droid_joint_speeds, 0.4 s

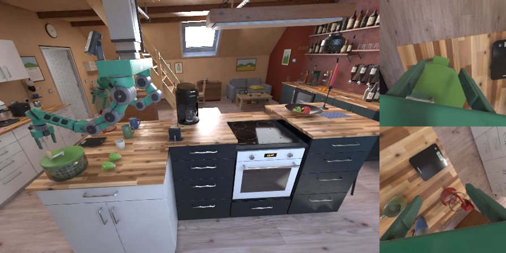R joints 2 -35 86 81 53 -138 158, 461 -250 357, 42 0 -91, 86 -30 40, 104. L joints -3 37 10 64 49 -127 27, 645 192 204, 16 -7 -99, -38 -93 0, 78. Torso joints 556. Base. Camera -381 1175 753, 0 -91 -42, -100 3 -4

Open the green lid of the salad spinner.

[0.00, 0.00, 0.00, 0.00, 0.00, 0.00, 0.00, 0.00, -0.01, 0.10, -0.18, -0.23, -0.27, 0.40, -0.24, 0.25, 0.000, 0.000, 0.000, 0.000]
